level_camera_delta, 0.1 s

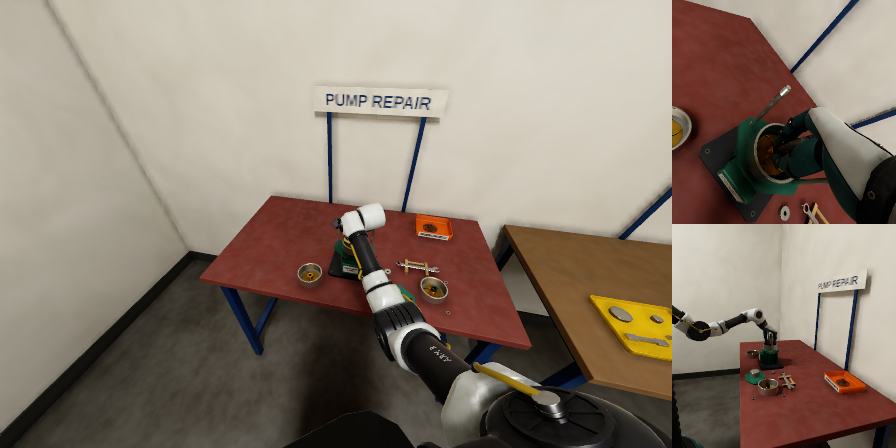R 72 585 638, 0 100 3, -17 -3 98, 14, tips 15 32 124, 24 61 125, 6 62 125, -10 43 56, -22 42 51. Base. Camera 733, 0 62 78, 100 0 0

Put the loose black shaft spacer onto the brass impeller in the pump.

R501501499500500500505t500497500i500504500m500504500r499500500l501500500 B500500500
